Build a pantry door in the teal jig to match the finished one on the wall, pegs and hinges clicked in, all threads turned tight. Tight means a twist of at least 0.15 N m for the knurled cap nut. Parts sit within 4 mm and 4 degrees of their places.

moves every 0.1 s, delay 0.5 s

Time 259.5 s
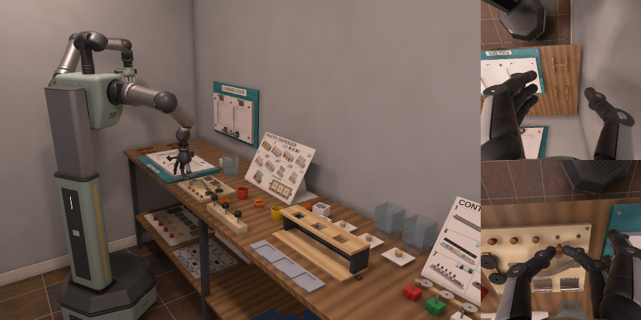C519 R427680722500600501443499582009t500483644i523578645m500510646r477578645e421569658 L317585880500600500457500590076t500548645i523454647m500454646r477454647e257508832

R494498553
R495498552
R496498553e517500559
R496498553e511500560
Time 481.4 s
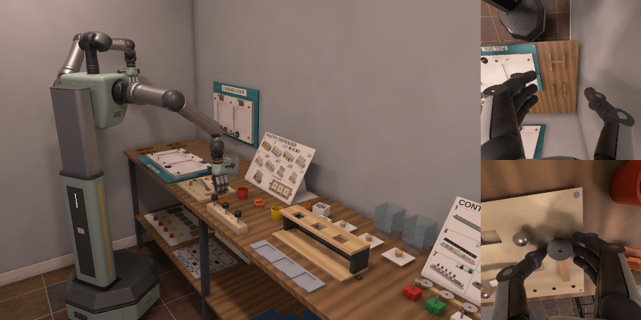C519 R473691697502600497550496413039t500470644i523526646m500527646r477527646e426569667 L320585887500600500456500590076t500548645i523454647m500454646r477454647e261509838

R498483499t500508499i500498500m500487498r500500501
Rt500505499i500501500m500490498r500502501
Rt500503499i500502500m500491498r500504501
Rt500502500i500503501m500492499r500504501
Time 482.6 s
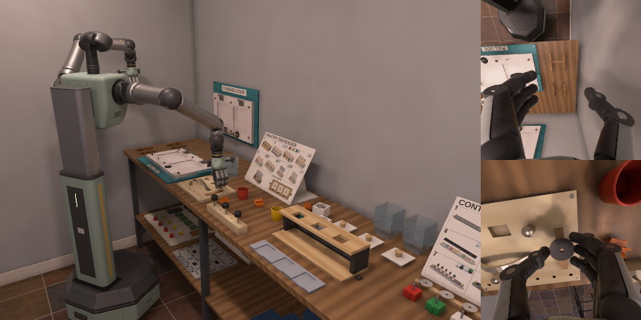C519 R473681698502600497550496413038t500473645i523522646m500528647r477523646e422566663 L320585887500600500456500590076t500548645i523454647m500454646r477454647e261509838

R463499539500508501500i500497500e514507514
R463498539500508501500t500508498m500492498
R463499539500509500500t500504499i500500501m500492498r500500501
R463499539500509500500t500502499i500502500m500493498r500502500
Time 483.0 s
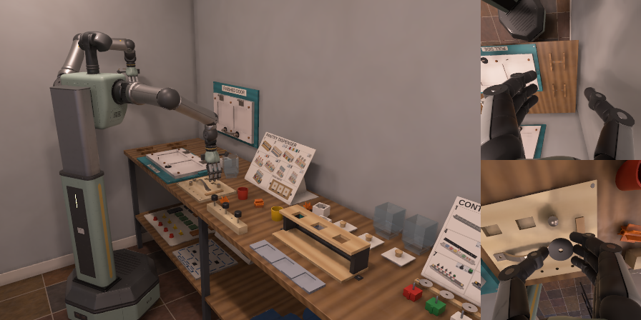C519 R463677708502600496543496410038t500471645i523522646m500527647r477523646e422566662 L320585887500600500456500590076t500548645i523454647m500454646r477454647e261509838

R464499539500509501500t500501500r500502501
R463499540500509501500t500501500i500502500m500494499r500502501
R463499539500509501500t500501500r500502501
R463498539500508501500i500502500m500495499
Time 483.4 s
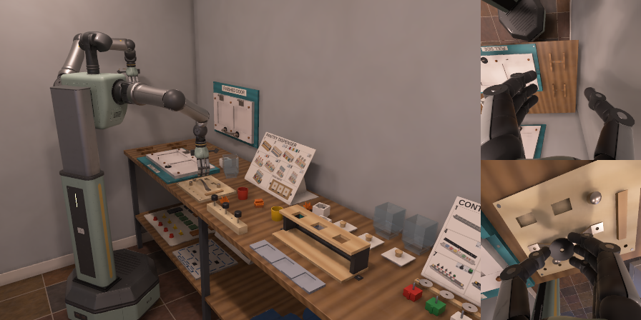C519 R446677728501600495529495405036t500474645i523519646m500528647r477520645e430569671 L320585887500600500456500590076t500548645i523454647m500454646r477454647e261509838

R463498539500508501500
R463499538500509500500m500496499r500501500
R464499538500509500500i500501501e515504565
R464499539500509500500e510503568
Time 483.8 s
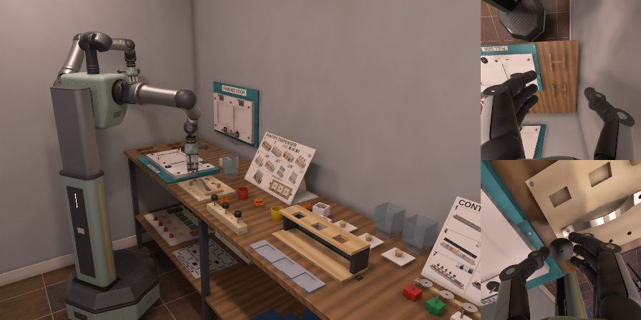C519 R432677744501600495518495402038t500472645i523521646m500527647r477522646e439571683 L320585887500600500456500590076t500548645i523454647m500454646r477454647e261509838

R464498540500509500500t500503499m500494499e503506570
R463499539500509501500i500499500m500495499e497507567
R464499539500509501500e491506565
R464499538500509501500t500502500m500496499e486499565
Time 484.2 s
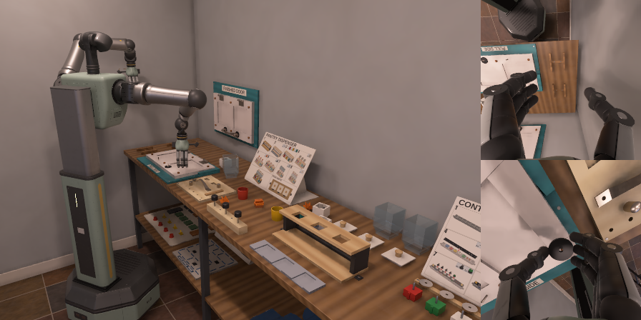C519 R415677763499600495504495400038t500472645i523523646m500527647r477523647e450575714 L320585887500600500456500590076t500548645i523454647m500454646r477454647e261509838

R463499538500508501500e481494565
R464498539500508500500
R463498540500509500500
R463499538500509500500e471500551
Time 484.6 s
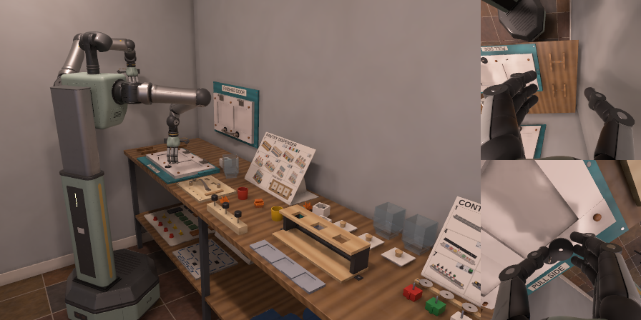C519 R401677779499600495493495400038t500472645i523523647m500527647r477524647e450576736 L320585887500600500456500590076t500548645i523454647m500454646r477454647e261509838

R464500538500508500500e469494548
R467500536501508501500e471496539
R472502531501507501500
R479505523500505500500i500501500
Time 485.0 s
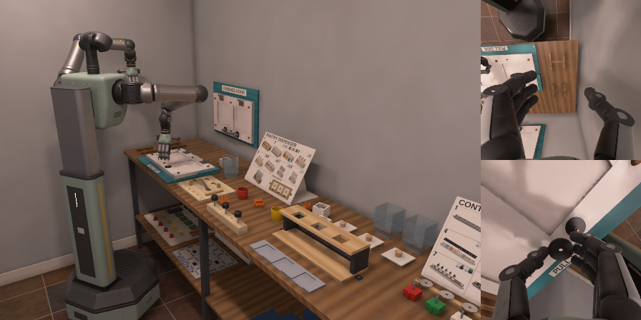C519 R386677796498600495480494402038t500471645i523523647m500527647r477524647e443576763 L320585887500600500456500590076t500548645i523454647m500454646r477454647e260509838

R487509513500503500500
R495509505
hold
hold
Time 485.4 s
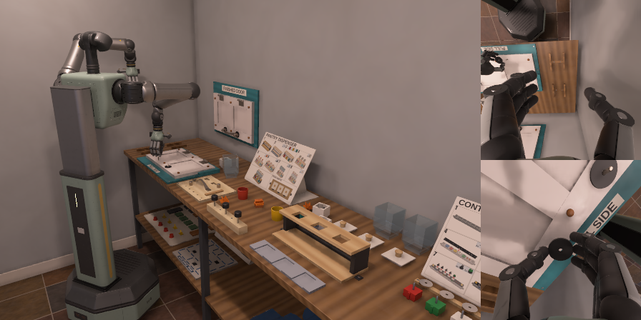C519 R370677813497600495468494406038t500471645i523523647m500527647r477524647e430575784 L320585887500600500456500590076t500548645i523454647m500454646r477454647e260508838

hold
hold
hold
hold
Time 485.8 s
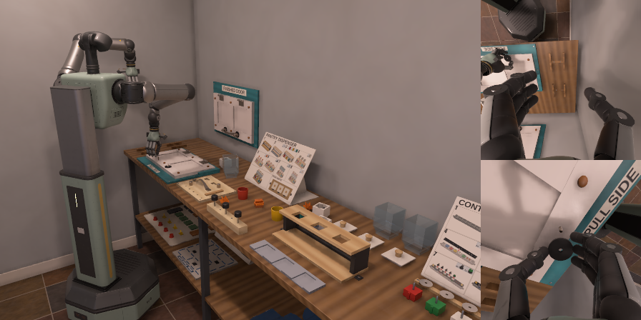C519 R364681820496600495463494407038t500471645i523523647m500527647r477524647e424578790 L320585887500600500456500590076t500548645i523454647m500454646r477454647e260508838

hold
R501499498
hold
R500499499
hold
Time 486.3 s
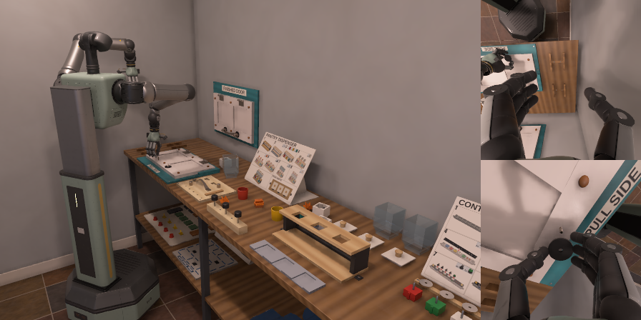C519 R364681820496600495463494407038t500471645i523524647m500527647r477524647e424578790 L320585887500600500456500590076t500548645i523454647m500454646r477454647e260509838

R500499499
R504499496501500498500
R509500493502500496500
R511500492502500496500
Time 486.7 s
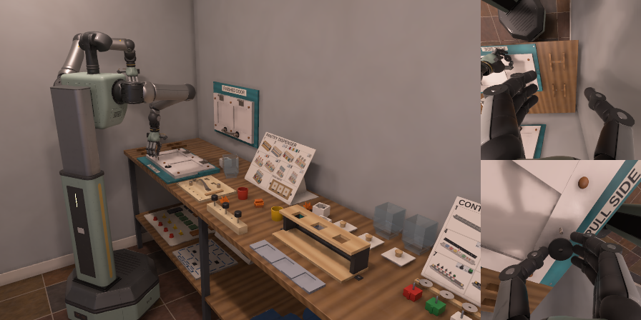C519 R365681820496600495463494407038t500471645i523524647m500527647r477524647e424578790 L320585887500600500456500590076t500548645i523454647m500454646r477454647e260509838

R510500492502500497500
R506501494501500498500
R503503497500500498500
R501503499500500499500
R499502499
hold
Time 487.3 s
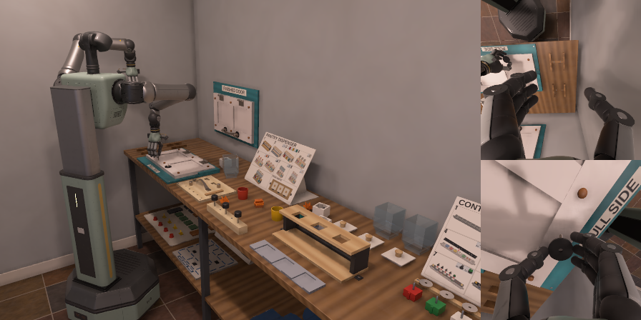C519 R368681818500600497463498407038t500471645i523524647m500527647r477524647e425577789 L320585887500600500456500590076t500548645i523454647m500454646r477454647e260509838

R500500499
R500500499
R500500499
R499500499
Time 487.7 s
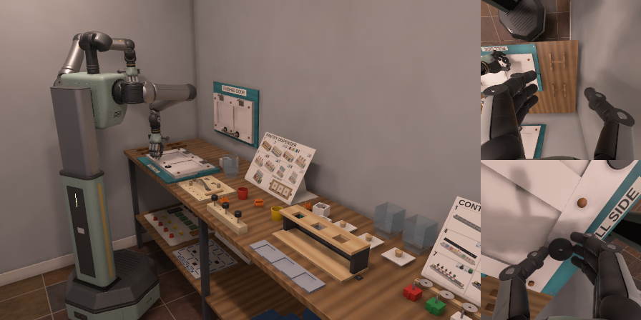C519 R370682817503600498463499407038t500471645i523524647m500527647r477524647e426578788 L320585887500600500456500590076t500548645i523454647m500454646r477454647e260509838

R499500500
R499500499
R499500498
R500500498
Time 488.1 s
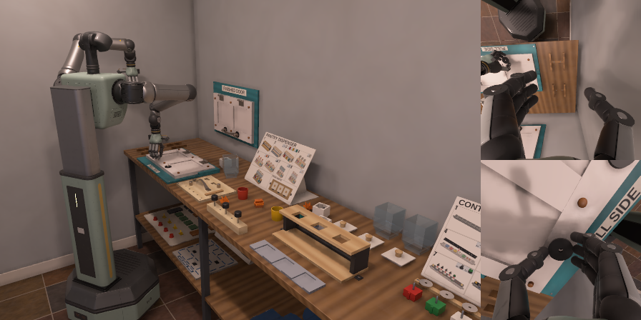C519 R370683817503600498463499407038t500471645i523524647m500527647r477524647e426578788 L320585887500600500456500590076t500548645i523454647m500454646r477454647e260509838

R500500499
R500500499
R500500500
R500501500
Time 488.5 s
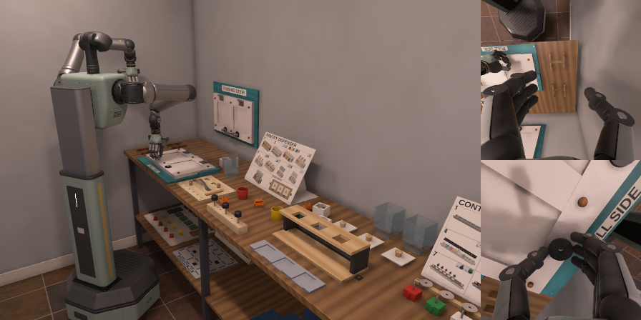C519 R370683817503600498463499407038t500471645i523524647m500527647r477524647e426578788 L320585887500600500456500590076t500548645i523454647m500454646r477454647e260509838

hold
hold
hold
R499502499
R499505499
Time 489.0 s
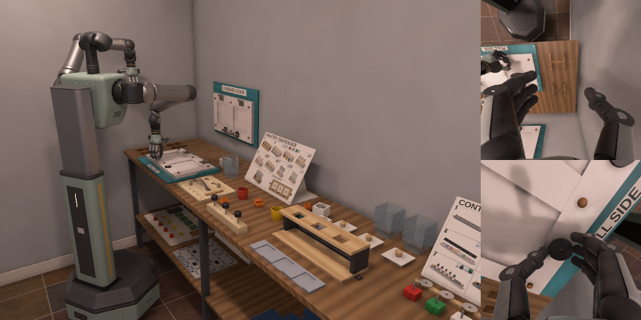C519 R370684817503600498463499407038t500471645i523524647m500527647r477524647e426579788 L320585887500600500456500590076t500548645i523454647m500454646r477454647e260509838

R500507499
R500506499
hold
hold
Rm500498500
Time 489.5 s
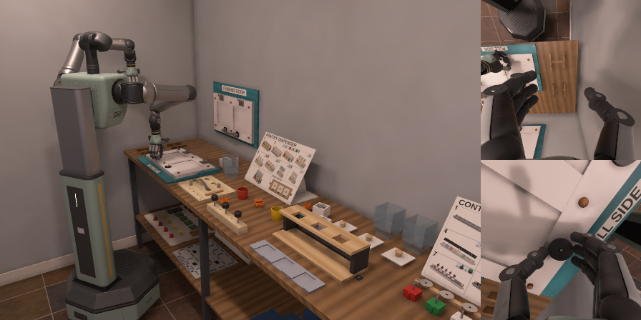C519 R370685817503600498463499407038t500471645i523524647m500527647r477524647e425580788 L320585887500600500456500590076t500548645i523454647m500454646r477454647e260509838

Rt500501500m500499500
Rt500499500m500501500
Ri500501500r500501500
Rt500498500i500502500m500501500r500502500
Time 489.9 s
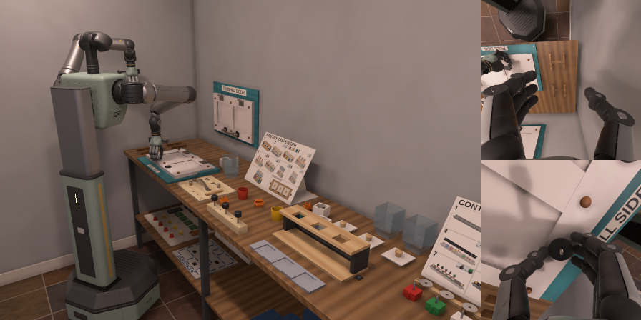C519 R370687817503600499463500407038t500471645i523524647m500527647r477524647e425581788 L320585887500600500456500590076t500548645i523454647m500454646r477454647e260508838

Rt500498500m500501500
Rt500495500i500504500m500503500r500504500
Rt500491500i500508500m500508500r500508500
Rt500491500
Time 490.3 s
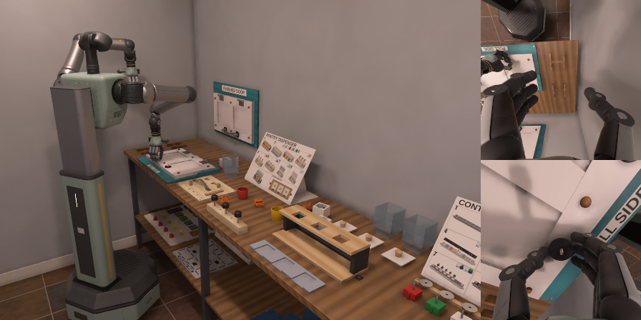C519 R370687817503600499463500407039t500471645i523524647m500528647r477524647e425581788 L320585887500600500456500590076t500548645i523454647m500454646r477454647e260509838

Rt500492500m500507499
R500500499t500496500m500503500
Rt500501500m500501500
R500498499t500503500m500499500
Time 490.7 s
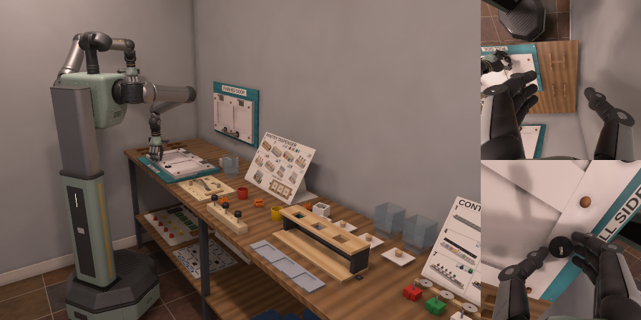C519 R370687817503600498463500407041t500470645i523526647m500529647r477526647e425581788 L320585887500600500456500590076t500548645i523454647m500454646r477454647e260509838

R500488499m500498500
R500477498
R503473495m500498500
R507475489500502500500e512482490
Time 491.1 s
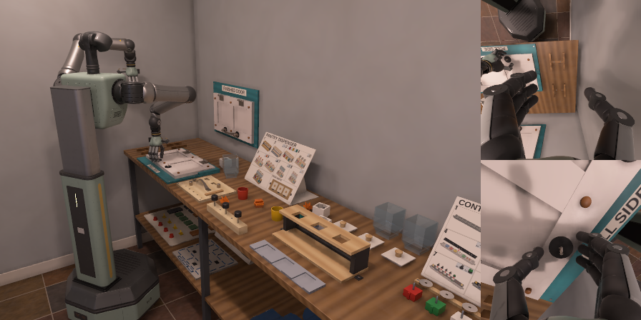C519 R370687817503600498463499407056t500462645i523533647m500536646r477533647e425581788 L320585887500600500456500590076t500548645i523454647m500454646r477454647e260509838

R517484478500504500500e519486480
R526494467500506500500
R531499461500507501500
R532501458500507501500
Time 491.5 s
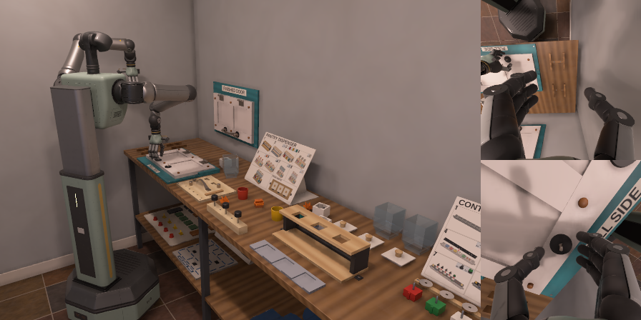C519 R370681817503600498463500407052t500464645i523533647m500534647r477533647e427576787 L320585887500600500456500590076t500548645i523454647m500454646r477454647e260508838

R533500458500507500500
R532500458499507500500
R532500460499507500500
R533500459500507500500
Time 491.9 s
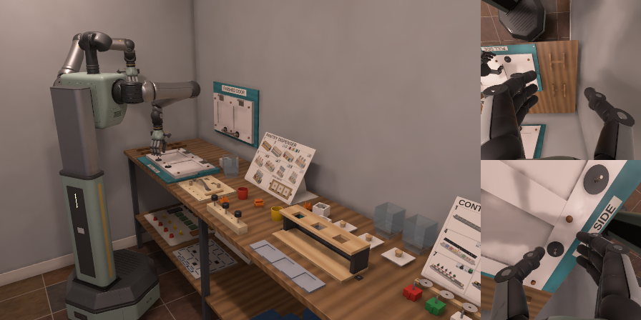C519 R377675808503600499458500409052t500465645i523533647m500534647r477533647e434573779 L319585887500600500456500590076t500548645i523454647m500454646r477454647e260508838

R533500458500507500500e511496433
R532500458500507501500
R531500460500507501500
R532500459500508500500
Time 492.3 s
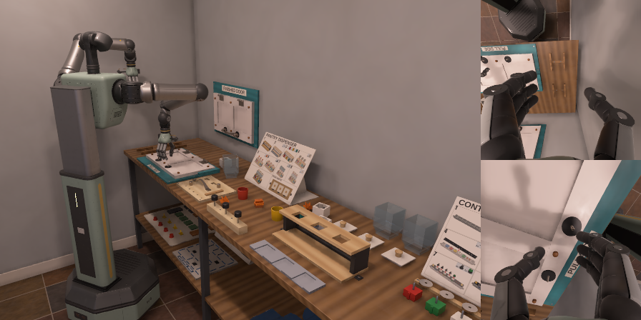C519 R391675790501600498448499414051t500465645i523533647m500534647r477533647e446573756 L320585887500600500456500590076t500548645i523454647m500454646r477454647e260508838

R532500459500508500500
R532500459500507500500
R532500460500507500500
R533500459499507500500
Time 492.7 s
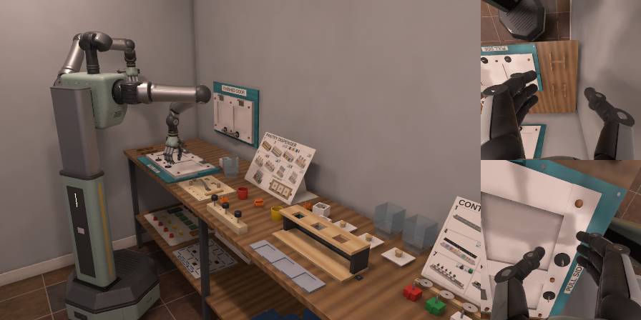C519 R406676773500600498440498420051t500465645i523533647m500534647r477533647e451572726 L320585887500600500456500590076t500548645i523454647m500454646r477454647e260509838

R532501459499507500500
R532500460500507500500
R532500460500507500500
R532500459500507500500
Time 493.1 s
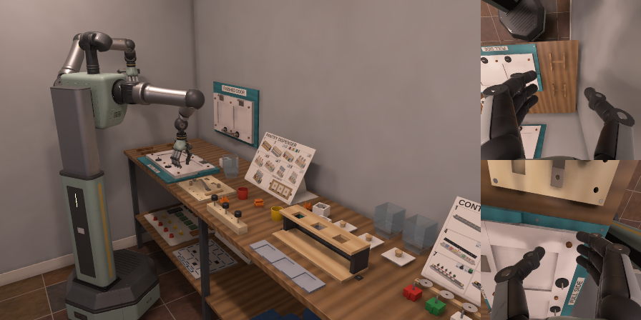C519 R422676752498600498430498428051t500465645i523533647m500534647r477533647e441573687 L320585887500600500456500590076t500548645i523454647m500454646r477454647e261509838

R529500463500507499500e480499480
R525500468500506499500e484501485
R515499481500503500500
hold
